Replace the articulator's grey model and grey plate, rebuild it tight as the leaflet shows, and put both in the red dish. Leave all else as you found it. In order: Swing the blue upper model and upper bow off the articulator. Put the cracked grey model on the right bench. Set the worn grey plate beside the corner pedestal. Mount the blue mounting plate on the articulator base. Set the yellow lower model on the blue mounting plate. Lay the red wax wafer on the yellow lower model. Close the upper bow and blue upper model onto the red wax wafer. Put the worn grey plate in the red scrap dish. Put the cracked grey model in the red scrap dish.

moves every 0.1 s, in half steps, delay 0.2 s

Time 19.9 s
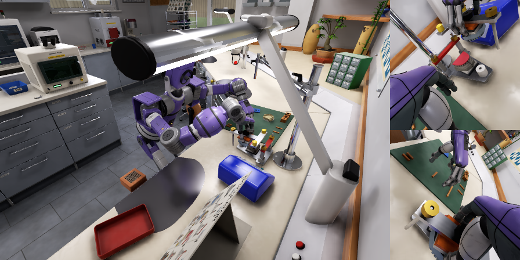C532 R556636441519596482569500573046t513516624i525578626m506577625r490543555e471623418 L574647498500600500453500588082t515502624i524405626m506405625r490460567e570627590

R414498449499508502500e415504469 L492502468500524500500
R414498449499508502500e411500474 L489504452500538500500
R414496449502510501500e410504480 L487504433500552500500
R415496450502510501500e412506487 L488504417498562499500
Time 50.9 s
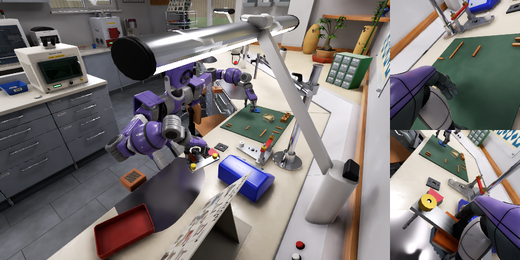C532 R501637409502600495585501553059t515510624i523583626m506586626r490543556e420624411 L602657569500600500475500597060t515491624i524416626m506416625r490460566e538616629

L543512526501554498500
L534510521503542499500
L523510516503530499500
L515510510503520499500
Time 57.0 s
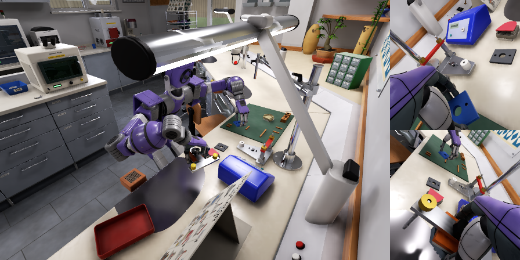C532 R501637409502600495585501553059t515510624i523583626m506586626r490543556e419624412 L569650500500600500478500598052t515487624i523420625m506420625r490458558e570624591

L529510382498574499500
L532510389497572501500
L531508398497564501500t499493500i501504500r500499500
L525510413498554499500
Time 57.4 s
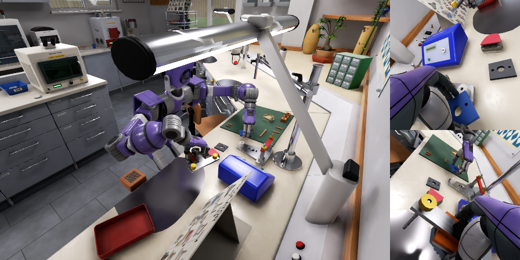C532 R501637409502600495585501553059t515510624i523583626m506586626r490543556e419624412 L574652474500600501527499596052t515487624i523420625m506420625r490458558e575627562

L519512433497540498500
L511520462497524498500
L507524483498512499500
L504518498
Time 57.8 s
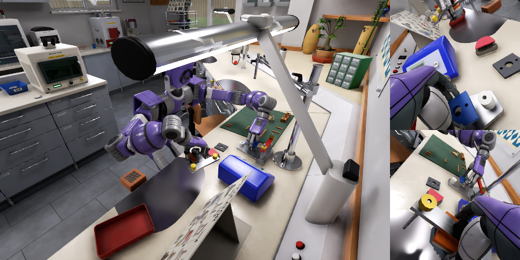C532 R501637409502600495585501553059t515510624i523583626m506586626r490543556e419624412 L578655457499600500559501581052t514487625i524420625m506420625r490457557e572627540

hold
L499500502499498497500
Lt501492499i499502500
hold
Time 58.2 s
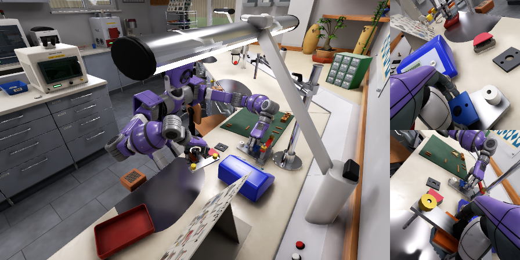C532 R501637409502600495585501553059t515510624i523583626m506586626r490543556e419624412 L578658456499600500561501579052t514487625i524420625m506420625r490457558e572628540

hold
L500502500501498498500
L500506500503496499500
L500506500
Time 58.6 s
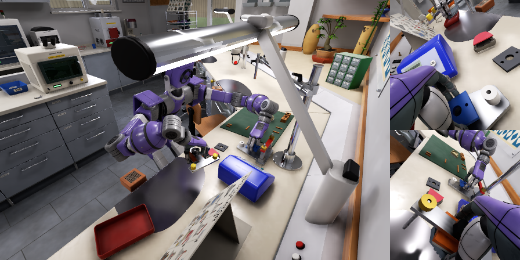C532 R501637409502600495585501553059t515510624i523583626m506586626r490543556e419624412 L578658456500600500561500579052t515487624i524420625m506420625r490457558e572628540

L500508500
L500508500
L500508500
L500508500
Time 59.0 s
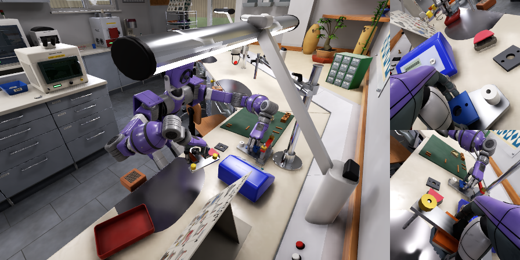C532 R501637409502600495585501553059t515510624i523583626m506586626r490543556e419624412 L578659456500600501560499580052t515487624i524420625m506420625r490457558e572628540

L500510500
L499510502
L499510502
L500510500e501500503
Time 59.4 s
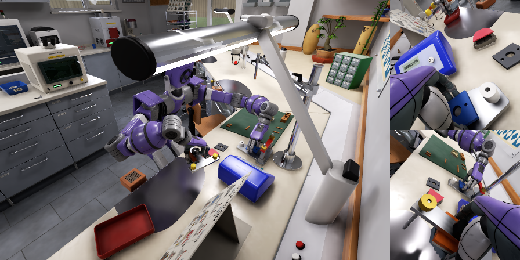C532 R501637409502600495585501553059t515510624i523583626m506586626r490543556e419624412 L578661456500600501560499580053t514487624i524420625m506420625r490457558e572629540

L500508500t502492500i500503500e502496501
L500504500
hold
hold
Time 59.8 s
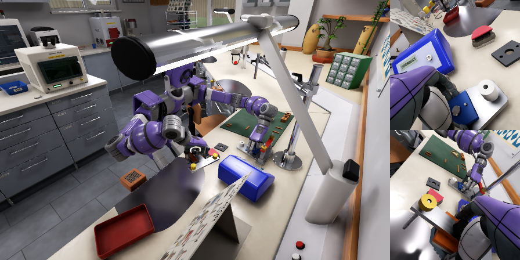C532 R501637409502600495585501553059t515510624i523583626m506586626r490543556e419624412 L579663456501600501560499580053t515487624i524420625m506420625r490457558e572629541

L499500502t501496500i500502500m500502500
L499496502t500500499i500499500m500500501
L500494500t500501500m500499500
L500490500t500502500i500498500m500498500
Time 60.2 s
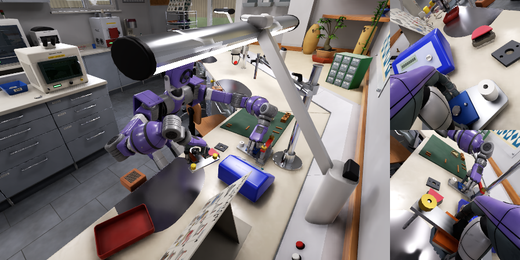C532 R501637409502600495585501553059t515510624i523583626m506586626r490543556e419624412 L578663456501600501560499580053t515488625i524420626m506420625r490457558e572629541

L500478500t500502500i500498500m500498499
L499466502500498500500t500504500i500495500m500495500r500501502
L496460517500492500500t500509500i500490500m500491500r500502505
L493466536500482500500t500511500i500488500m500488500r500501505
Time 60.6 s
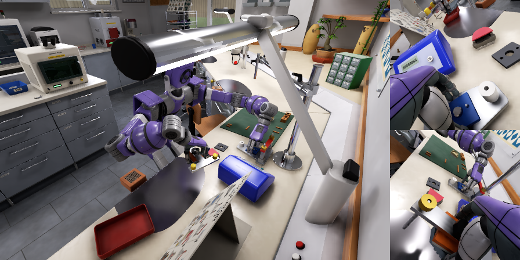C532 R501637409502600495585501553059t515510624i523583626m506586626r490543556e419624412 L578660456501600501559499580058t515490624i524417626m506417625r490457558e572627541

L490476565500466500500r500501505
L485486591499452502500r500501504
L479492614499440504500
L475494626499434504500e487490662
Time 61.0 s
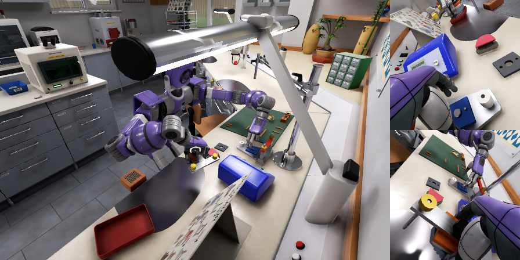C532 R501637409502600495585501553059t515510624i523583626m506586626r490543556e419624412 L577653466501600501544499590080t515501624i524405626m506405625r490459564e575627558

L472492631499430504500
L472492631498430506500
L479494631498434506500
L488494632497440505500
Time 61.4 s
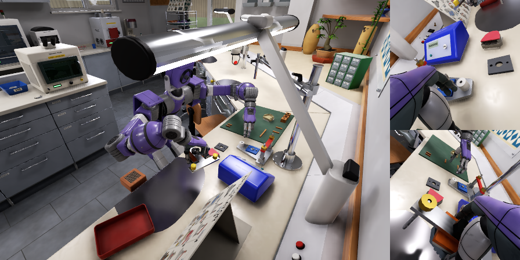C532 R501637409502600495585501553059t515510624i523583626m506586626r490543556e419624412 L572652495498600499491501600082t515501624i524405626m506405625r490460566e570624591

L505496631497452505500
Rt503538491i498480497 L523500634495464504500
L543502623493482503500
L560504615493496503500e407478570
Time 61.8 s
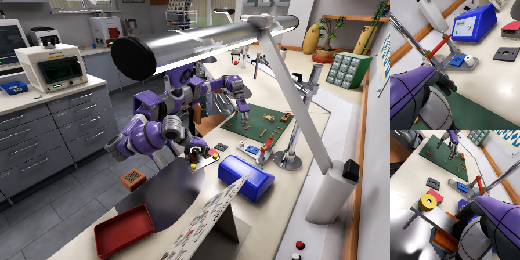C532 R501637409502600495585501553059t515510624i523583626m506586626r490543556e419624412 L572651519497600495459503591082t515501624i524405626m506405625r490460566e550618620

L578506610492508502500
L589506601490516501500
L600508587493516500500
L611504572496514502500
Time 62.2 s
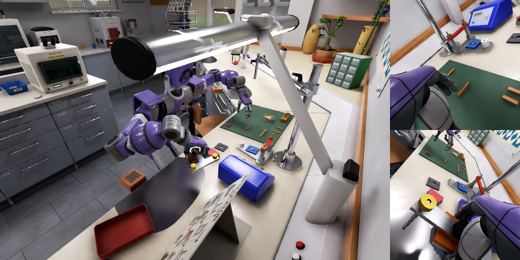C532 R501637409502600495585501553059t515510624i525583626m506586626r490543556e419624412 L586652543495599488458509590082t515501624i524405626m506405625r490460566e536614630

L621502550501508506500
L626498525506500506500
L625498497509490508500
L613498475512482511500
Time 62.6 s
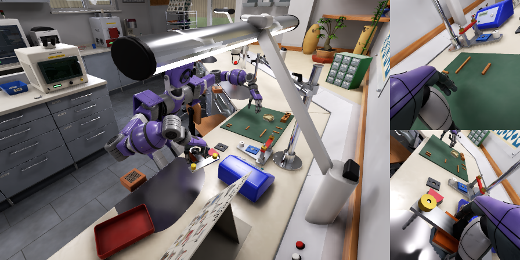C532 R501637409502600495585501553059t515510624i525583626m506586626r490543556e419624412 L609652555491599486464510593082t515501624i524405626m506405625r490460566e548618622

L580504457509474511500
L543508447505470511500
L516508458501474506500
L502506468501480503500
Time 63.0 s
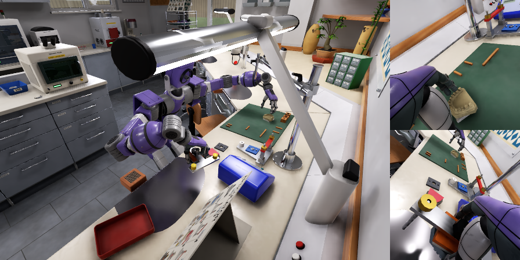C532 R501637409502600495585501553059t515510624i525583626m506586626r490543556e419624412 L629653550484598490451501587082t515501624i524405626m506405625r490460566e562621606

L498504484
hold
hold
L499510497t500497500i500502500m500503500
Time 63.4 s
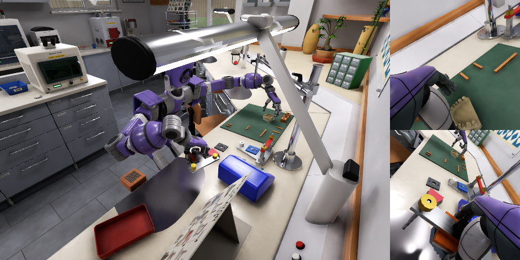C532 R501637409502600495585501553059t515510624i525583626m506586626r490543556e419624412 L630654544483598488442500581082t515501624i524405626m506405625r490460566e562621606

L499522497t500495500i500504500m500505500
L499530497t500495500i500504500m500505500
Rt504538490m500481496 L500534500t500495500i500504500m500505500
L500528500i500504500
